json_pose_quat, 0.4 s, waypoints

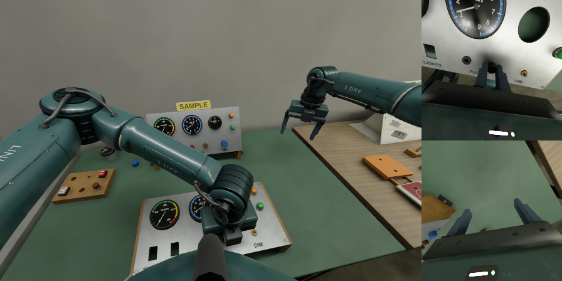R 591 -334 165, -1 0 -100, -39 -92 0, 94. L 259 -37 94, -1 -1 -100, 19 -98 0, 18. Base. Head 0 40. Camera 114 0 528, 77 0 -64, 0 -100 0
{"right": {"position": [0.591, -0.334, 0.165], "rotation": [0.001, 0.980, -0.198, -0.006], "gripper": 0.094}, "left": {"position": [0.259, -0.037, 0.094], "rotation": [0.003, 0.995, 0.097, -0.007], "gripper": 0.018}, "base": [0.000, 0.000, 0.000], "head": [-0.002, 0.698]}

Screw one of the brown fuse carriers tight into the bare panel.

{"right": {"position": [0.591, -0.335, 0.166], "rotation": [0.000, 0.981, -0.192, -0.008]}, "left": {"position": [0.259, -0.036, 0.095], "rotation": [0.006, 0.945, -0.326, -0.006], "gripper": 0.001}}
